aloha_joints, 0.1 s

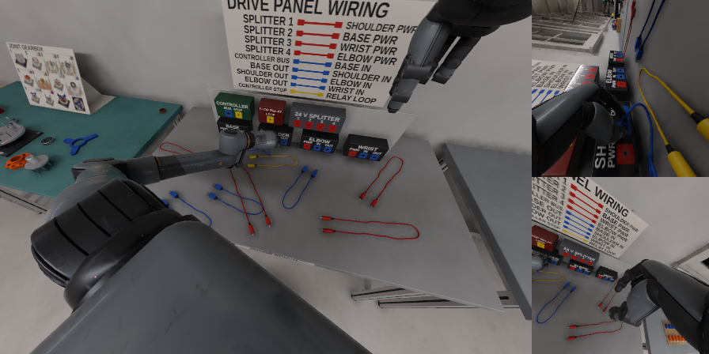R joints 117 55 -66 102 -89 96 -106, 436 26 445, 0 0 -100, 100 0 0, 16, tips 17 24 124, 26 69 125, 6 44 75, -13 40 67. L joints -1 67 -27 98 -19 4 28, 597 350 53, 73 19 -65, -45 86 -26, 0, tips 13 -35 123, 24 -58 124, 6 -45 63, -14 -43 56. Torso joints 688. Base. Head 35 54. Camera 109 43 584, 49 34 -80, 58 -82 0
[-0.025, 1.161, -0.474, 1.706, -0.328, 0.072, 0.484, 0.00, 0.013, -0.035, 0.123, 0.024, -0.058, 0.124, 0.006, -0.045, 0.063, -0.014, -0.043, 0.056, 2.035, 0.952, -1.153, 1.782, -1.560, 1.677, -1.854, 0.17, 0.017, 0.024, 0.124, 0.026, 0.069, 0.125, 0.006, 0.044, 0.075, -0.013, 0.040, 0.067, 0.688, 0.000, 0.000, 0.000, 0.615, 0.934]

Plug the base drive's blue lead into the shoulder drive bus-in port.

[-0.025, 1.158, -0.473, 1.705, -0.329, 0.071, 0.483, 0.00, 0.019, -0.055, 0.115, 0.023, -0.039, 0.115, 0.006, -0.045, 0.063, -0.014, -0.043, 0.056, 2.034, 0.951, -1.154, 1.780, -1.561, 1.676, -1.855, 0.17, 0.017, 0.024, 0.124, 0.025, 0.069, 0.125, 0.006, 0.044, 0.075, -0.013, 0.040, 0.067, 0.688, 0.000, 0.000, 0.000, 0.615, 0.934]
